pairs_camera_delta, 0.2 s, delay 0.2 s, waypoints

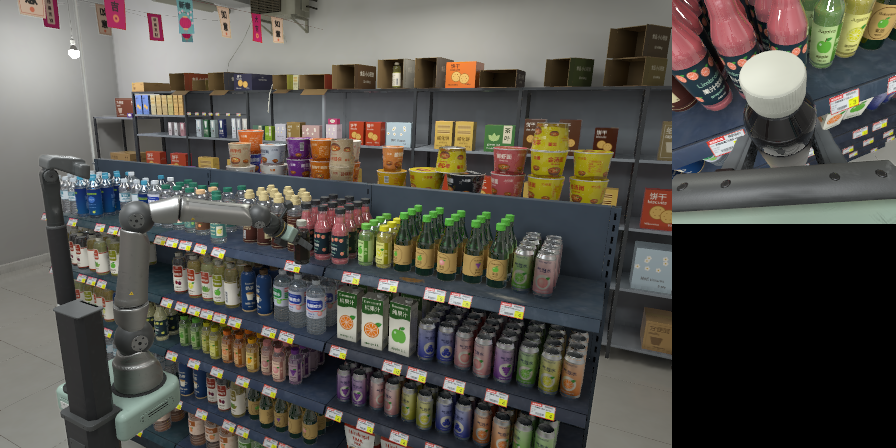R -116 73 1709, 59 43 68, 69 18 -70, 53. Base. Camera 896, 0 -97 -25

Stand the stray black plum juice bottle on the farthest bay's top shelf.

position x=-1 y=-1 z=+0 rotation rx=+0.1 ry=+0.0 rz=-0.1 grip=-4 | base forward=-1 left=-200 turn_left=+0.1
